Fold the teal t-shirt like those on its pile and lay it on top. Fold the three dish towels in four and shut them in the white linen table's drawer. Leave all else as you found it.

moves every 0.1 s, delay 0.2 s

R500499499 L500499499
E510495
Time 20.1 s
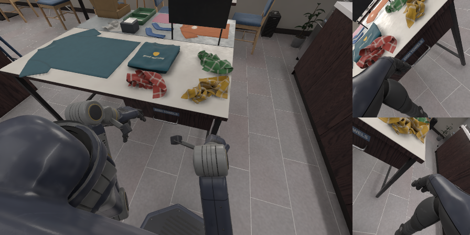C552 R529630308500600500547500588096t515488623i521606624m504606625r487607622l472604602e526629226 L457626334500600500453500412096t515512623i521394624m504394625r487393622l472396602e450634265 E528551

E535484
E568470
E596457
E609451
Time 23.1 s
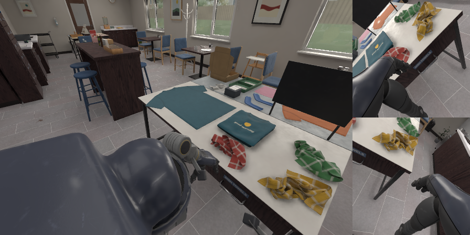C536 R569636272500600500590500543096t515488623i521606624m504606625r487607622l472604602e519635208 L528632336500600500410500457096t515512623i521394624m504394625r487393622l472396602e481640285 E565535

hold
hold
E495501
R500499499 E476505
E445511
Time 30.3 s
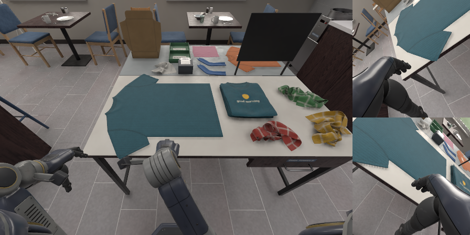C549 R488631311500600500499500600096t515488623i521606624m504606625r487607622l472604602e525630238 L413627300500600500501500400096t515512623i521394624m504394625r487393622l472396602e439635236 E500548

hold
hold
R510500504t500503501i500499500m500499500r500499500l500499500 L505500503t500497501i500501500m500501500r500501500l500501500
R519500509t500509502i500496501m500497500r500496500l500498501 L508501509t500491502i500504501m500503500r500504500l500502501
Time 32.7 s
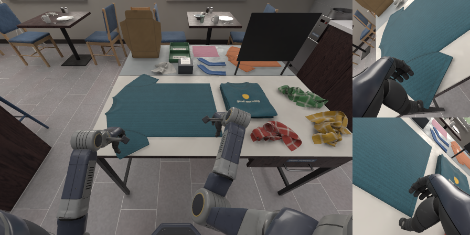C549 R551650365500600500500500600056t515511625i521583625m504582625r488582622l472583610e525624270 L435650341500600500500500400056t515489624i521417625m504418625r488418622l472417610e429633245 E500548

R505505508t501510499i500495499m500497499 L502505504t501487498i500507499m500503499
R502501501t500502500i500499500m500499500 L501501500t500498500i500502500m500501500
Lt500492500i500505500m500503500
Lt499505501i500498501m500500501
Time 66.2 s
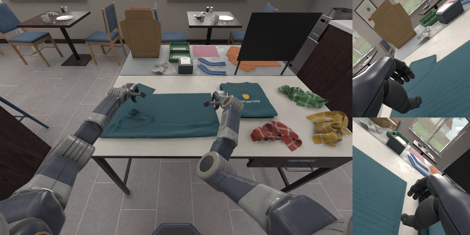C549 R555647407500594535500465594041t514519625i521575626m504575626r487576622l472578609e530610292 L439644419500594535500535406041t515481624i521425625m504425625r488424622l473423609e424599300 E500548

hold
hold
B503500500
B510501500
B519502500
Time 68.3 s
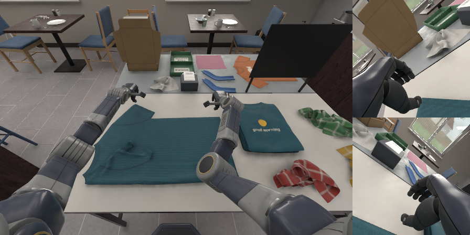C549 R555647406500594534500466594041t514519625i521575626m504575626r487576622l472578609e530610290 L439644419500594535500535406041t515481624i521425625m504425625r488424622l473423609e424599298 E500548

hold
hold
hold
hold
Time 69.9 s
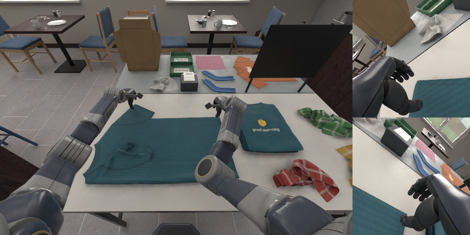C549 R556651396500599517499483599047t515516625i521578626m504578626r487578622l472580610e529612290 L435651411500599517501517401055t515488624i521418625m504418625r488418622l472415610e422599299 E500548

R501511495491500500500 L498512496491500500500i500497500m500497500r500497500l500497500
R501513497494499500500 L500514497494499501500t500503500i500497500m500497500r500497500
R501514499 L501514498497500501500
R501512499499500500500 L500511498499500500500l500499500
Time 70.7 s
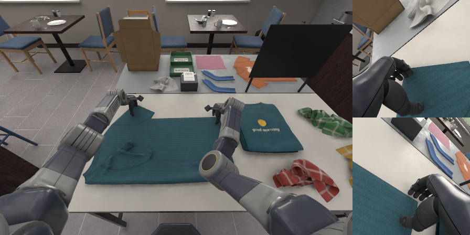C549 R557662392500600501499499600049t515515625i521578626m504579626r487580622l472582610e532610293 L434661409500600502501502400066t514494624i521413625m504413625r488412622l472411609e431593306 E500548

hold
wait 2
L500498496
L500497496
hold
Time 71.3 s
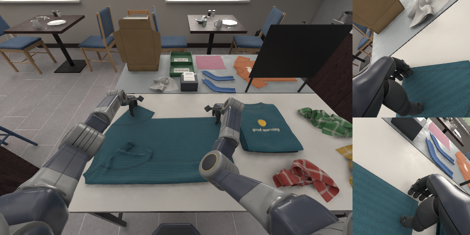C549 R557662392500600501499499600049t515515625i521578626m504579626r487580622l472582610e532610293 L434662409500600502501502400067t514494624i521413625m504413625r488412622l472410609e432592306 E500548

hold
hold
R500502499 L501501497
R500504499 L501503497
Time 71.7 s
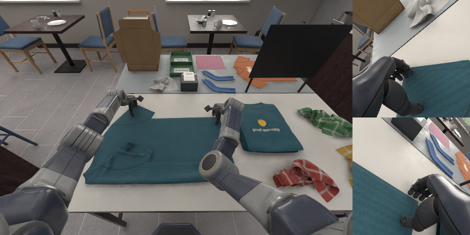C549 R557662392500600501499499600049t515515625i521578626m504579626r487580622l472582610e532610293 L434662409500600502501502400067t514494624i521413625m504413625r488412622l472410609e431593306 E500548

R501505498 L501504497
R501504498 L501503498
L501502497
R500502499 L501501497t501499500
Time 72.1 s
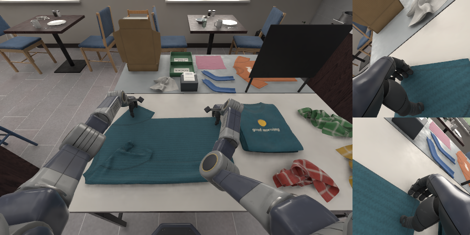C549 R557664392500600501499499600049t515515625i521578626m504579626r487580622l472582610e533610293 L434664409500600502501502400067t515494624i521413625m504413625r488412622l472410609e432593306 E500548

hold
hold
Rt499499500
hold
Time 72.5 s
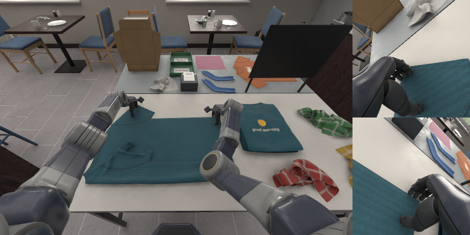C549 R557664393500600501499499600049t515515624i521578626m504579626r487580622l472582610e533610294 L434664410500600502501502400067t514494624i521412625m504413625r488412622l472410609e434592307 E500548

Rt500501500i500499500m500498500r500499500l500498500 Lt501496500i500501500m500501500r500505500l500505500
R500502497 L500500496t501490500i500505500m500502500r500506500l500506500
Ri500498500m500499500r500494500l500495500 L500500494t502483500i500508500m500504500
R500502496t500508499i500495499m500498499r500493500l500494500 L500501494t502481499i500510500m500506500r500504500l500503500
R500502496t501514498i499492499m500496499r500494500 L501501494t501483498i500509499m500507499r500504500l500504500
R500502496t501518497i499490498m500495499r500496500l500496500 L500501494i500508499m500508499r500507500l500507500
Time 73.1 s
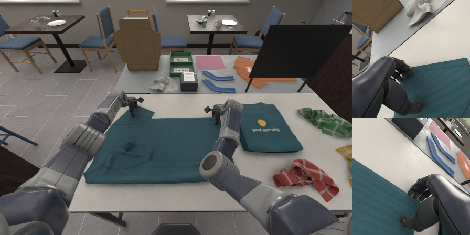C549 R557664393500600501499499600047t515516624i521577626m504578626r487578622l472579610e533611293 L434664409500600502501502400057t515487624i521417625m504414625r488417622l472416609e432593306 E500548

R500502497t501515497i500492498m500495499r500497500l500497500 L500501495t500496500m500507500r500508500l500508500
R500501497i500494499m500495499r500495500l500495500 L500500495t499501500i500503500r500508500l500507500
R500500497i500496500m500495500r500495500l500495500 L500500494
R500500497t500500501i500498501 L500500494t499505501i500499501r500500499l500499500
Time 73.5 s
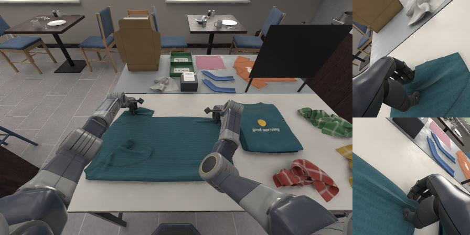C549 R557664391500600501499499600023t516532622i521567624m504573624r487571622l472573610e532611292 L434664407500600502501502400032t516472623i521427624m504423624r488424622l472423609e429596304 E500548

R500500496t500501500i500498500m500497500r500497500l501497500 L500500494t500506501r500497500
R500500496t499499501m500498500r500497500l501497500 L500500494t500507501l500497500
R500500496r500497500l500497500 L501501494t500502501r500503500l500503500
Rt499498501i500499500 L501501494t500494500i500504500m500501500r500505500l500504500
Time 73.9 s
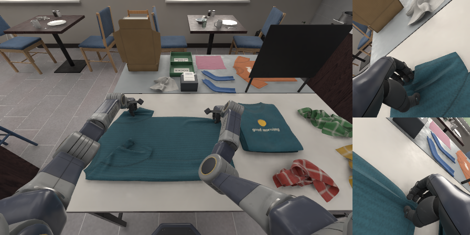C549 R557664390500600502499498600016t516535621i521564624m504568624r487566622l472568610e532612291 L434664406500600502501502400034t515475623i521426625m504425625r488427621l472425609e427598302 E500548

R501500497t500502500i500497500m500498500r500498500l500498500e498498501 L500501494t501487498i500507499m500503500
R501500497t500506499i500495500m500497500 L500501495t501484496i500509498m500505499l500502500
R500501497t501508498i500495499m500496500r500498500l500498500 L500501495t501487496i500508498m500505499r500502500l500503500
R500501497t500508498i500495499m500496500r500498500l500498500 L501500495t501491498i500506499m500505499r500503500l500504500
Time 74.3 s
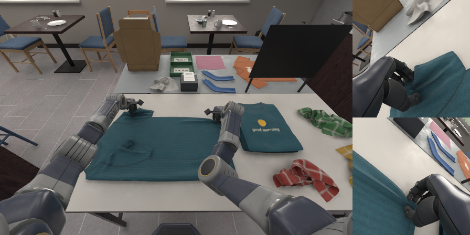C549 R557664389500600501499499600015t516535622i521563624m504567624r487563622l472565610e531612291 L434664404500600502501502400029t515472623i521429625m504427625r488431622l472428609e425599300 E500548

R500500496t500507498i500495499m500496500r500497500l500497500 L500500495r500503500
Ri500495499 L500500495t500497500i500503500m500503500r500503500l501503500
R500501497t501506498i500494498m500497499r500498500l500498500 L500500495t500497499i500504499m500503500r500503500l501503500
R500501496t501507498i500494498m500497499r500498500l500498500 L501500495t500497499m500503500r500503500l500503500
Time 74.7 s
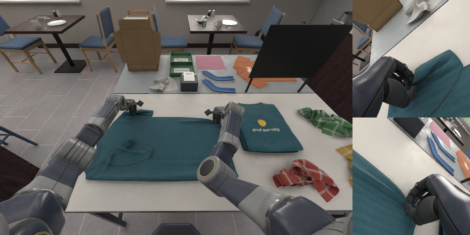C549 R557664388500600501499499600006t516540621i521560624m504563624r488560622l472562610e531613290 L434664403500600502501502400009t516459620i521437624m504433624r488433622l472432609e424601299 E500548

L501500495t500497499i500504499m500503500r500503500l500503500
R501501497i499494499 L501499495
R501501497i499493498m501497499r500499500l500499500 Lt500497500r500502500
Rt500507497 L500500498t500496499i500504499m500501500l500501500
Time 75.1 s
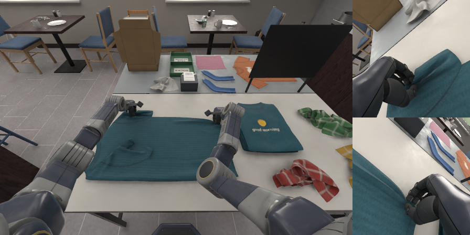C549 R557664388500600502499498600005t516541621i521559624m504561624r488558622l472560610e530613289 L434664402500600502501502400005t516457620i521439623m504436624r488437622l472435609e423602297 E500548

Rt500508498r500499500l500499500 Lm500502500r500502500l500501500
Li499505499l500502500
Lt501496499
Ri500492498m500496499r500499500l500499500
Rt500508497 Lt501495499i500505499m500502500r500501500
Rt500509497 Ll500501500
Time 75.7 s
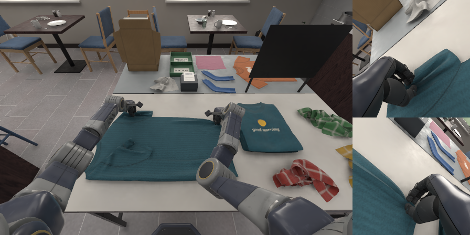C549 R557664387500600502499498600004t516541622i521559625m504560624r488556622l472558610e530614289 L434664401500600502501502400003t516457621i520440624m504438624r488440622l472438609e422603297 E500548

Ri500491497m500496499r500499500l500499500 Lt501494498i500506499r500502500
Lm500503500l500502500
Rr500499500l501499500 Lm500503499r500502500
Rt501510496r500499500l501499500 Lt501493498i500507498
Rm500495498
hold
Lt501492497m500503499r500501500l500501500
Li499508498
R500500498500500500500 L501499498
R500498498501500500500i499491497 L501494497r500501500
R500495497502500500500m500496499 L501488496502500500500l500501500e492500496
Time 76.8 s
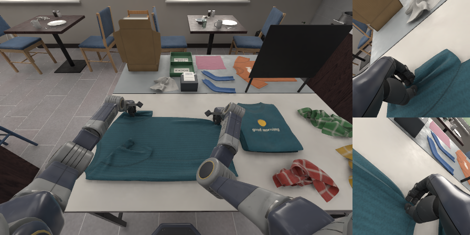C549 R557664387500600502499498600002t516541622i522558625m504559625r488554621l473556610e530614289 L434664401500600502501502400002t516457622i521440625m504440624r488443622l472441609e422603297 E500548

R500491496503500500500l500499500 L501482493503500500500t501491496e488502493
R500489495503500500500m500496499r500499500 L500479491503500500500
R500489495503500500500 L500479490504500500500t501491497
R501491495504500500500 L501481488504500500500
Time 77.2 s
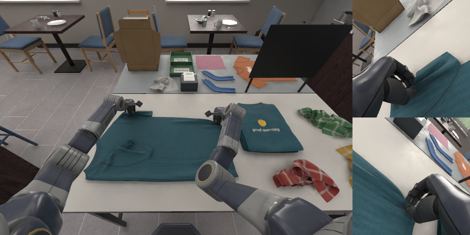C549 R557662386500600504499496600002t516541622i521558625m504558625r488554621l473556610e529615287 L434660399500600504501504400002t516457622i520441625m504440624r488444622l472442609e419604294 E500548

R501494495505500501500t500511496i499491497 L501483486505500500500r500501500
R501495494506500501500 L501483484506500500500i500509497m500503499
R500495493506500500500 L501484482506500500500
R500495492506500500500m500496498l500499500 L501486480506500500500
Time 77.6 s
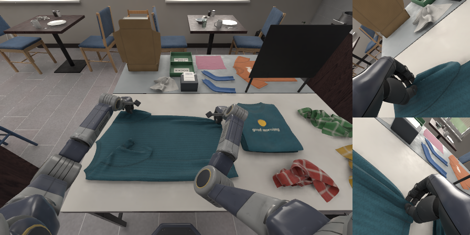C549 R557658385500599510499490599002t516541622i521557625m504558625r488553621l473555610e528617283 L434651395500599511501511401001t516457622i520440625m504440624r488444622l472442609e414608287 E500548

R500496492506500500500r500499500 L501488479505500500500t501491496l500501500
R501496492507500500500 L501490479505500500500e495512479
R501497492506500500500 L501491479506500500500
R501498492506500500500 L501492478506501500500
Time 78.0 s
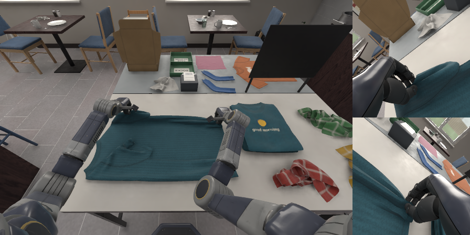C549 R557657382500598519499481598001t516542622i521558625m504558625r488553621l473554610e528621277 L435645387500598520501520402001t516457622i521440625m504440624r488445622l472443609e412615277 E500548

R500498492506500500500 L502492478506501500500
R501498491506500500500 L502494477506500500500
R501499491506500501500 L501497477506500500500
R501500490507500500500e504507482 L501500477506500500500
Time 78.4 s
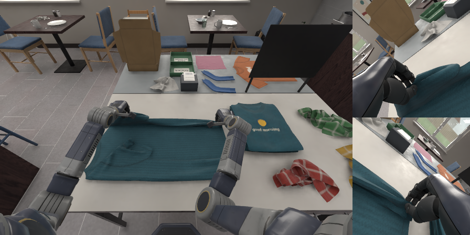C549 R557655380500596529499471596001t516542622i521558625m504557624r488552621l473554610e529625270 L435641378500596529501529404001t516456622i521440625m504440624r488445622l472443609e412621266 E500548

R500501490507500500500 L501504477506500500500
R500501490507500500500 L500507478507500500500
R500502489507500500500i499490497 L500509478507500500500
R501502489507500500500 L501511478507500500500e534512468
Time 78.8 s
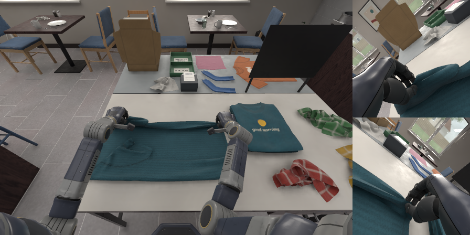C549 R557655376500592538499462592000t516542622i521558625m504557624r488552621l473554610e531629262 L435642369500592538501538408001t516456622i521440625m504440624r488445622l472443609e419629252 E500548

R501502490507500501500 L501513479506500500500e543510470
R500502491507500500500t501511496m501496499 L501512483506500500500e560508479
R500503492506500500500 L500511487506500500500e574503491
R500504493506500500500 L500511488506500501500e568496498
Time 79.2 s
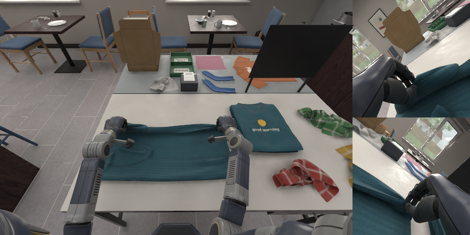C549 R557656373500588547499453588000t516542622i521557626m504557624r488552621l473554610e537633252 L435646361500588547501547412001t516456622i521440625m504440624r488445622l472443609e436634238 E500548

R500503494505500500500r500499500l500499500 L501512489505501501500e546493498
R500502494504500500500i500490496 L501512489503501501500e525495496
R499501496m500496498 L498508492502500501500
hold
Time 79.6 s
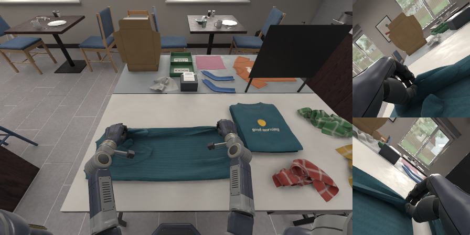C549 R557657370500584555499445584000t516542622i521557626m504557625r488552621l473554610e543635244 L435650356500583555501555417001t516456622i521440625m504440624r488445622l472443609e463634235 E500548

R500500499
hold
hold
hold
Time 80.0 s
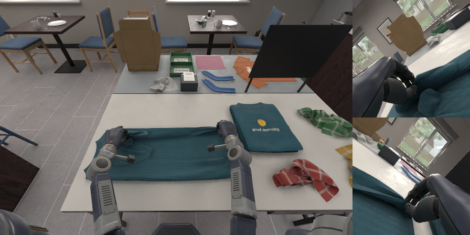C549 R557658369500582557499443582000t516542622i521557625m504557625r488551621l473553610e545635243 L435653354500582557501557418001t516456622i521440625m504440624r488445622l472443609e466633235 E500548

hold
R499499499 L500500500
hold
L499500500
hold
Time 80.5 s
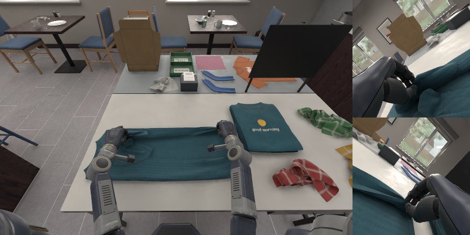C549 R557658369500582557499443582000t516542622i521557625m504556624r488551621l473553609e545635243 L435653355500582557500557418001t516456622i521440625m504440624r488445622l472443609e466633235 E500548

hold
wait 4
R500500494 L500501494
R500501489 L500502488
R500500486 L501502486
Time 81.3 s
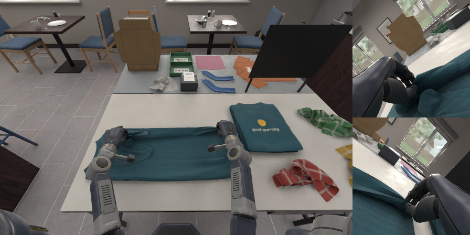C549 R557658369500582557499443582000t516542622i521557625m504556624r488551621l473553609e545635243 L435653355500582557501557418001t516456622i521440625m504440624r488445622l472443609e466633235 E500548

R500499487 L501502487
R500500492 L500501492
L499500497
hold
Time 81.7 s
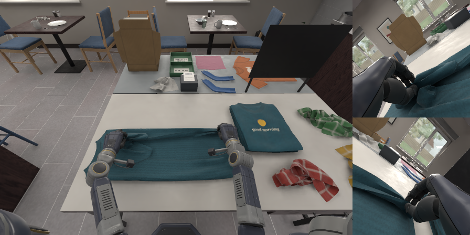C549 R557658365500582557499443582000t516542622i521557625m504556624r488551621l473553610e552635237 L435654350500582557501557418001t516456622i521440625m504440624r488445622l472443609e472631233 E500548

hold
hold
R500498499 L500498499499500500500
R500498499498500500500t500510496i499491497m500497499 L500498499498500500500
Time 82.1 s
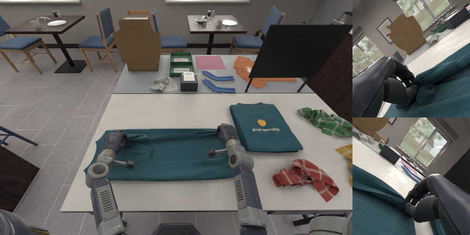C549 R557658364500582557499443582000t516542622i521557625m504556624r488551621l473553609e553635236 L435655349500582557501557418001t516456622i521440625m504440624r488445622l472443609e472631233 E500548

R500497499496500500500t500506498i499493498m500498500r500502500l500502500 L500498500497500500500t500496499i500507498m500503500r500499500l500498500
R499497499496500500500t499497500i499500499m500503500r500507500l500505500 L500497500496500500500t499506501i500501499m500499500r500495500l500494500
R499496500496500500500t499489502i500505500m500507501r500511500l500508500 L499496500495500500500t499512503i500497500m500497501r500492500l500493500
R500496500495500500500t499491502i500504500m500505501r500508500l500506500 L500496500495500500500t499512502l500493500
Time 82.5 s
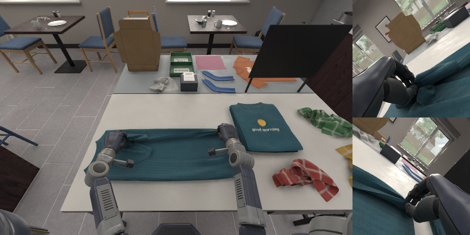C549 R557658364500584554499446584000t516542622i521557626m504556625r488551621l473553609e551635237 L435654349500584555501555416001t516456622i521440625m504440625r488445622l472443609e472631233 E500548

R500496500495500500500t500488501i500509500m500508500r500510500l500510500 L500497499495500500500t499513502i500492501m500494501r500493500l500493500
R500497500495500500500t500495501i500504500m500503500r500504500l500507500 L500497499495500500500t500506500i500496500m500497500r500497500l500496500
R500496500495500500500t500492500i500508500m500507500r500508500l501508500 L500496500496500500500t500507500i500493500m500493500r500493500l501493500
R500496499495500500500t500497500i500503500m500503500r500503500l500504500 L500496500496500500500t500502500i500498500m500497500r500497500l501497500
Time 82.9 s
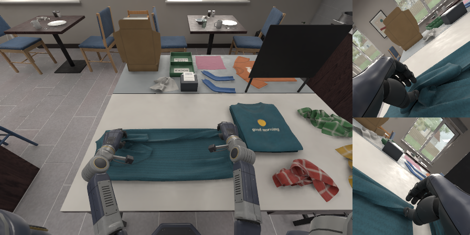C549 R557657364500588548499452588016t515532624i521562625m504563625r488562621l473562610e547635241 L435653349500588548501548412018t515469624i521437625m504437626r488436622l472434609e469632235 E500548

R500497499495500500500t500492500i500508500m500508500r500508500l500509500 L500497500495500500500t500507500i500493500m500493500r500492500l500493500e481504501
R500497500495500500500t500497500i500502500m500502500r500502500l499504500 L500497499495500500500t500503500i500497500m500497500r500497500l500497500e477505500
R499497500496500500500t500493500i500506500m500506500r500506500l500507500 L500497499496500500500t500506500i500494500m500494500r500494500l500494500
R500497499t500496500
